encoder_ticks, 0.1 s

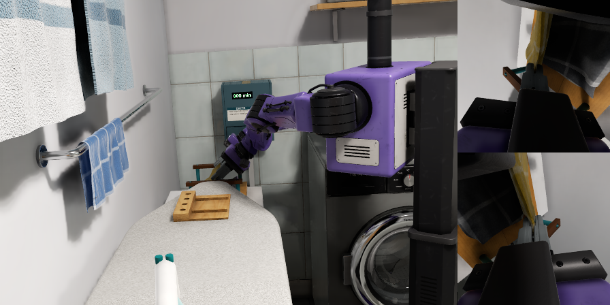R joints 61 38 109 72 -97 -40 -84, 716 -165 117, 62 43 -65, 55 35 76, 7. L joints 86 -23 51 40 -91 -83 44, 652 -60 104, 67 36 -65, -56 -35 -76, 3. Torso joints 733. Base. Camera -427 1341 612, 57 -79 -23, -82 -57 -7
2745,2483,3293,2871,949,1587,1096,7,3029,1784,2630,2499,1015,1099,2548,3,733,0,0,2048

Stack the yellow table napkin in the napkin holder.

2728,2515,3287,2908,938,1604,1103,5,3021,1774,2624,2511,1014,1085,2577,4,733,0,0,2048
